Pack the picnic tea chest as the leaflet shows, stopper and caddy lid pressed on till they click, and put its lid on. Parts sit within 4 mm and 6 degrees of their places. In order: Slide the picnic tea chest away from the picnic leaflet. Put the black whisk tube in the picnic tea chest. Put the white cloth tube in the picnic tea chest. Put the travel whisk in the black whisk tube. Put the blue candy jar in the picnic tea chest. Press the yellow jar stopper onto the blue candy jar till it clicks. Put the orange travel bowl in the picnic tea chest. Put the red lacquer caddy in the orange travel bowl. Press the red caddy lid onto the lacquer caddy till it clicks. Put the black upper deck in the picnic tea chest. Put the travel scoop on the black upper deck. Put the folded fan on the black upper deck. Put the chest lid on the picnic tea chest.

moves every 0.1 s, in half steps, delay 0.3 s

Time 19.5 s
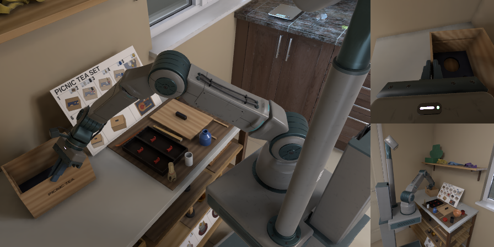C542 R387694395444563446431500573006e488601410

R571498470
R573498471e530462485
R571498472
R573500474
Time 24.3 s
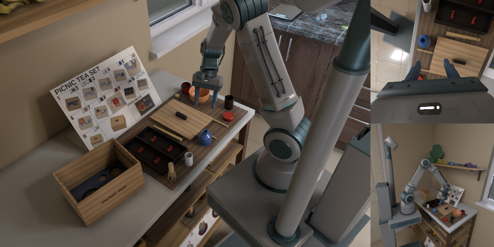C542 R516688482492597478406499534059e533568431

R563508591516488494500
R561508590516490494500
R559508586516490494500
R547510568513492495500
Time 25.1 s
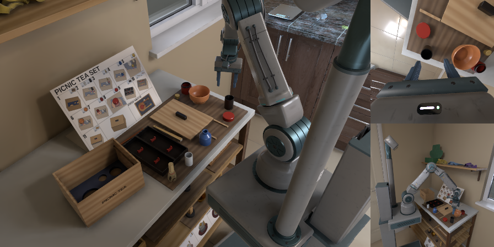C542 R541693519500600499402500519059e536577450

hold
hold
R503518492e490506503
R507536483
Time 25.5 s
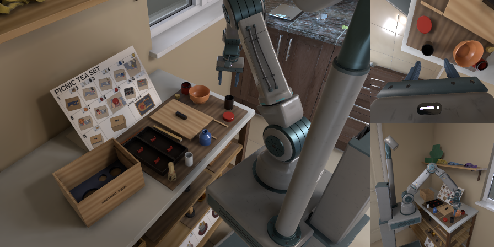C542 R542693521499600500402499518059e537577452

R509548477
R511548478
R509544484500500497500
R506540492
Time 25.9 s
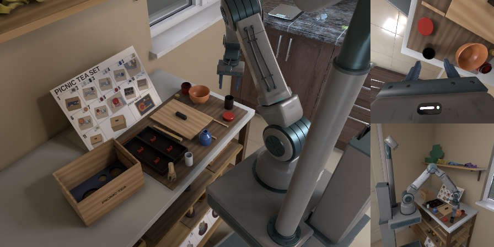C542 R543698519499600500402499518059e536578452

R501534498500500500500
R502528501
R500516500
hold
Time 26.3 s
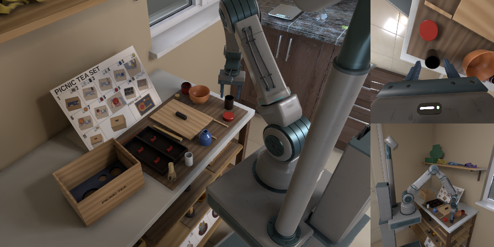C542 R545708515500600500402500518059e535581456

hold
R502500501500500500460
R502500501500500500460
R500500500500500500460
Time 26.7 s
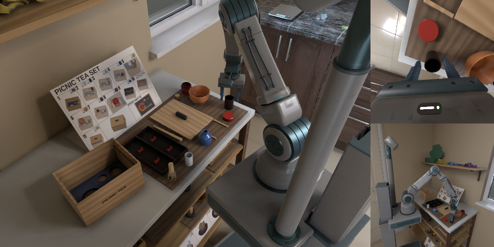C542 R544711515500600500402500518059e535583458

R498500499500500500490
R500500500500500500490
R500500500500500500490
hold
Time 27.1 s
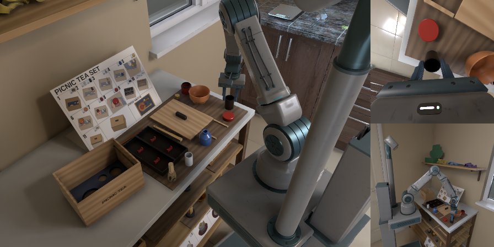C542 R545711516500600500402500518041e535583458

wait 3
R487478491
R472458477
R450454457
R429462442
R419466435
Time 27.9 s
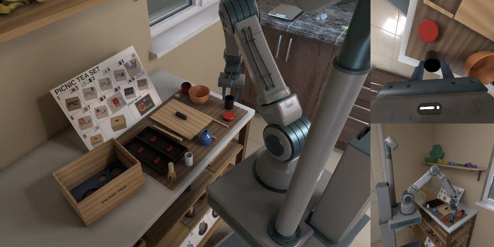C542 R544709515500600500402500518041e535582457

R416468432497500500500
R416470432
R416472432
R416474432499502502500
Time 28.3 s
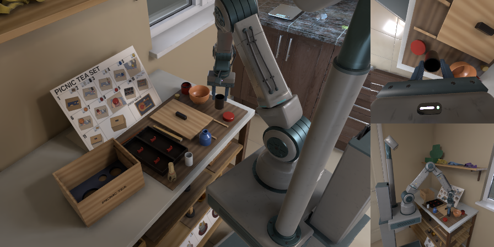C542 R530700504500600501402500518041e531575443

R418474432e481486440
R417474433
R414476431
R414476431497500500500
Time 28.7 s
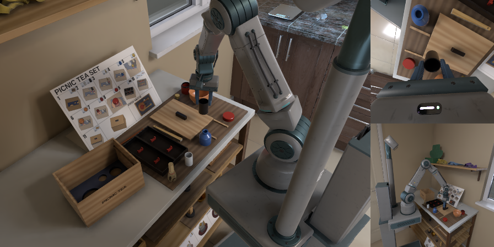C542 R511694489500600500402500518041e527570429

R416476432
R417476433
R416476432
R416476432
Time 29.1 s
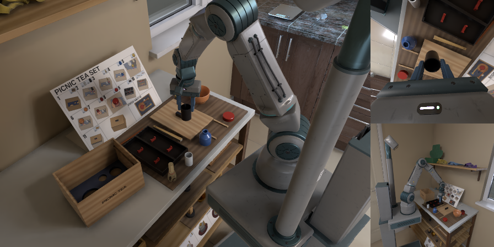C542 R493688474500600500402500519041e524568417

R414478434
R414478434
R416478432498500499500e472516463
R416478432e471518462
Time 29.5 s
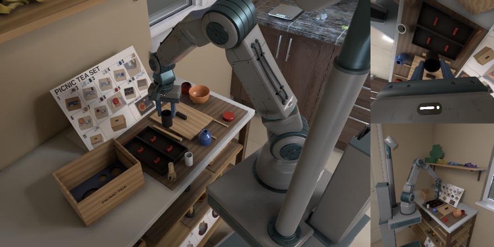C542 R475683459500600500402500519041e522568408

R416480432
R416480432499500502500
R416482432
R416484432
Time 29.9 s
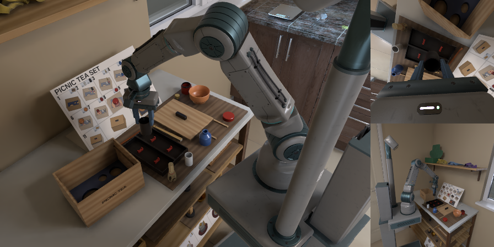C542 R456678444501600500402501519041e516571400

R421488436
R440500453
R465512473
R485512490
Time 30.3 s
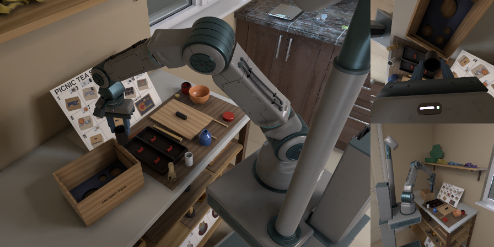C542 R438674429501600499402501519041e509576394

hold
R500500500
hold
R500504503
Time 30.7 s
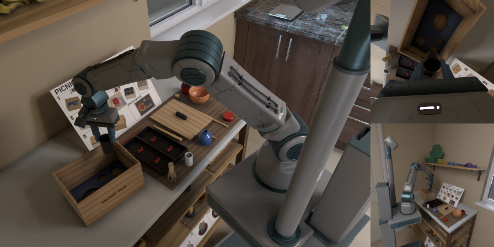C542 R429676422501600499402501519041e504580391

R499522512
R496546519
R496570517502500501500
R497584508e468536497
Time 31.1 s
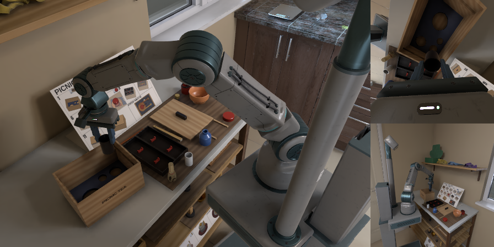C542 R429677422500600499402500519041e504581391

R499588502
R499584502
R499568502
R500548503
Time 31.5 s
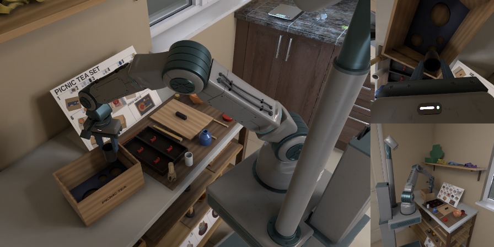C542 R428693425500600500402500519041e498586392

R500524500
hold
hold
hold
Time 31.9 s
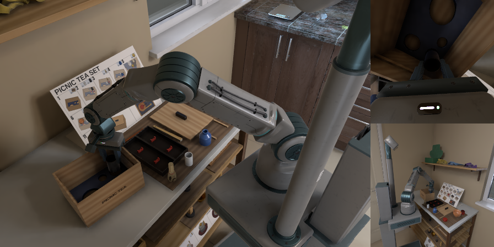C542 R428706425500600499402500519041e493593393

hold
R502504497501500498500
R503510495
R502514497
R502516501
R502516501
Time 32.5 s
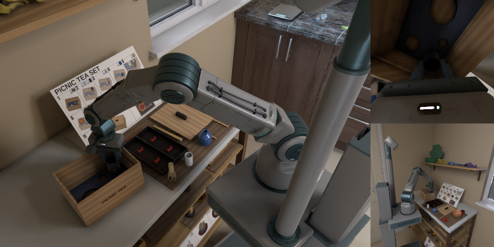C542 R428707424500600500402500519041e492594393

R500516500
hold
R500502500
hold
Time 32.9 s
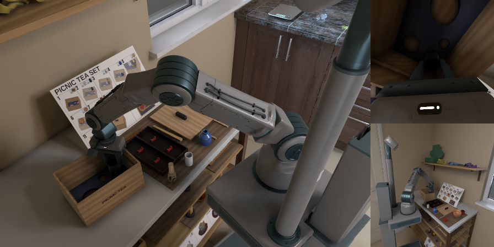C542 R429711424501600500402501519041e491596392

hold
R500500500500500500510
R500500500500500500506
hold
hold
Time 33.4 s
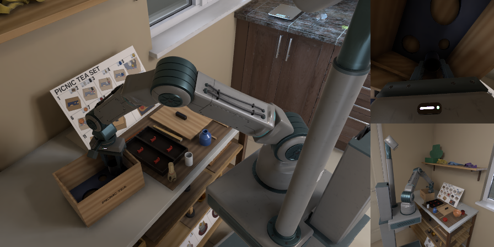C542 R428711424501600500402501519041e491596393

hold
hold
hold
hold
hold
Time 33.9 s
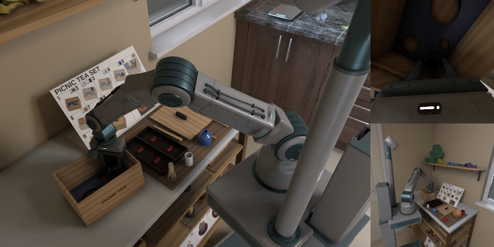C542 R428711424501600500402501519047e491596393

R500472500
R501442498
R503418500
R504406501
R513404502500494500500
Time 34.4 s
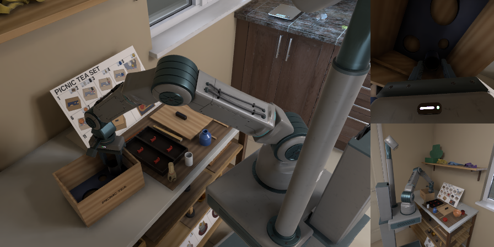C542 R428707424501600500402501519047e491595392

R530414502500484500500
R561448504500474500500
R586482510500468500500
R598506511500466500500
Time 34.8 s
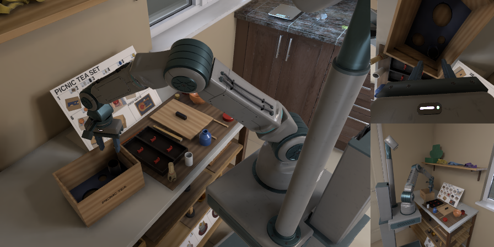C542 R430688424500600500401500516047e500585392

R600516512501464498500
R598522511500464497500
R598526511500464497500
R598530511500466500500
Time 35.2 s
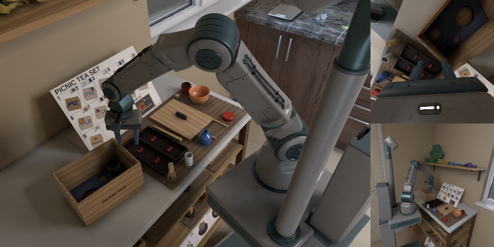C542 R448684426499600500400499491047e513573394

R596532510500466500500
R595534511501464498500
R593536510501464498500
R589536510501466498500
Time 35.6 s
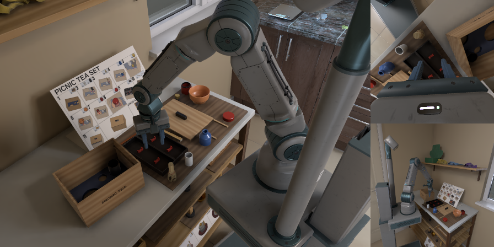C542 R470689429500600500406500465047e523566399

R583536510501468498500
R566534508500474500500
R545528505500482500500
R523516502501490498500
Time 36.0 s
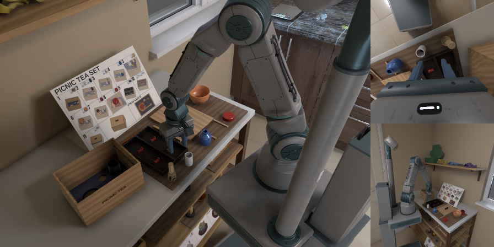C542 R490697431500600500419500441047e530563404

R507504500
hold
hold
R494522508
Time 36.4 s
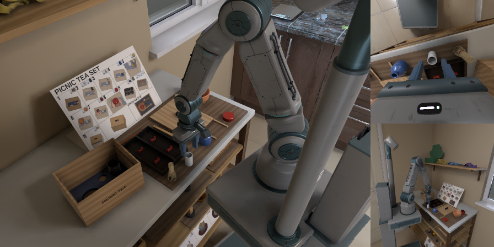C542 R498702432500600500427500432047e531563408

R492542514
R493544513
R497534505
R500520500
